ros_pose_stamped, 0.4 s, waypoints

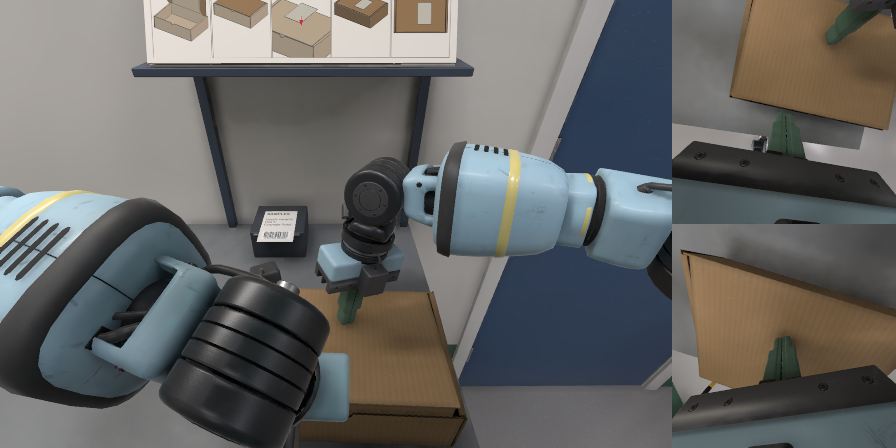R 505 -16 106, -10 18 -98, 42 -88 -21, 0. L 358 44 148, 35 -1 -94, -4 -100 0, 0. Base. Head 0 36. Camera 182 0 510, 81 0 -59, 0 -100 0
right_pose: {position: {x: 0.5053, y: -0.0161, z: 0.1065}, orientation: {x: -0.970, y: -0.221, z: 0.031, w: 0.099}}
right_gripper: {position: 0.0000}
left_pose: {position: {x: 0.3583, y: 0.0441, z: 0.1478}, orientation: {x: 0.984, y: -0.018, z: 0.178, w: 0.003}}
left_gripper: {position: 0.0000}
base: {forward: 0.0000, left: 0.0000, turn_left: 0.000}
head: {pan: 0.000, tilt: 0.627}

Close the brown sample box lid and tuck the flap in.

right_pose: {position: {x: 0.5031, y: -0.0166, z: 0.0972}, orientation: {x: -0.970, y: -0.220, z: 0.034, w: 0.099}}
right_gripper: {position: 0.0047}
left_pose: {position: {x: 0.3581, y: 0.0440, z: 0.1479}, orientation: {x: 0.984, y: -0.018, z: 0.178, w: 0.003}}
left_gripper: {position: 0.0049}
base: {forward: 0.0002, left: 0.0000, turn_left: 0.000}
